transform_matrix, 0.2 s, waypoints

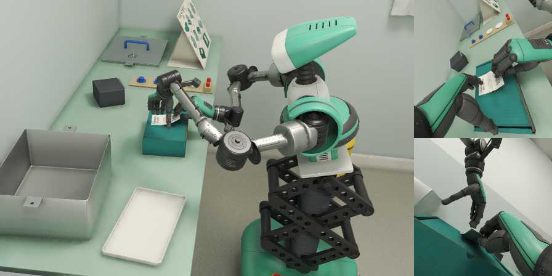R 548 -6 918, 88 5 -48, 48 4 88, 0, tips 14 43 124, 21 54 125, 4 55 126, -12 51 121, -27 52 109. L 589 70 942, -2 4 -100, -40 92 5, 96, tips 15 11 123, 21 -104 124, 4 -104 125, -13 -105 121, -28 -103 103. Base. Camera 385 1575 1814, 2 -85 -53, -99 -7 7
right matrix: -0.066 0.477 0.876 0.548 0.998 0.037 0.055 -0.006 -0.006 0.878 -0.479 0.918; gripper: 0.000; thumb: 0.014 0.043 0.124; index: 0.021 0.054 0.125; middle: 0.004 0.055 0.126; ring: -0.012 0.051 0.121; little: -0.027 0.052 0.109
left matrix: -0.917 -0.399 -0.018 0.589 -0.400 0.916 0.043 0.070 -0.001 0.046 -0.999 0.942; gripper: 0.096; thumb: 0.015 0.011 0.123; index: 0.021 -0.104 0.124; middle: 0.004 -0.104 0.125; ring: -0.013 -0.105 0.121; little: -0.028 -0.103 0.103
base: 0.000 0.000 0.000

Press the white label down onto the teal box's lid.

right matrix: -0.066 0.477 0.876 0.548 0.998 0.037 0.055 -0.007 -0.006 0.878 -0.479 0.918; thumb: 0.014 0.050 0.121; index: 0.021 0.048 0.123; middle: 0.004 0.051 0.124; little: -0.027 0.051 0.109
left matrix: -0.917 -0.399 -0.016 0.590 -0.399 0.916 0.043 0.043 -0.003 0.045 -0.999 0.921; index: 0.021 -0.105 0.125; little: -0.028 -0.102 0.104
